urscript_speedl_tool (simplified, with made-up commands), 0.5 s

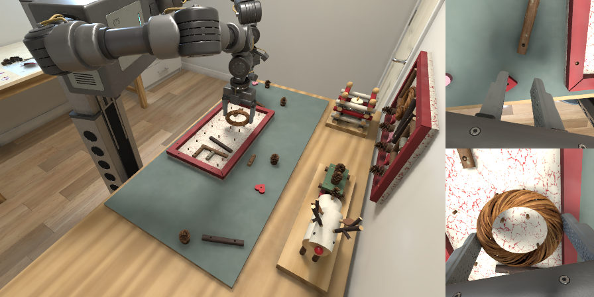R 60 538 772, 0 100 0, 89 0 -45, 99. L 111 528 1047, 0 100 0, -78 0 -63, 29. Base. Camera 630, 0 68 74, 100 0 0

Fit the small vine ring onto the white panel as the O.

right: speedl(in_tool([0.020, -0.011, 0.061, 0.00, 0.00, 0.00]), a=5)
right: rq_move(49)
left: speedl(in_tool([0.000, 0.000, 0.000, 0.00, 0.00, 0.00]), a=5)
left: rq_move(187)
set_base([0.000, 0.000, 0.000])
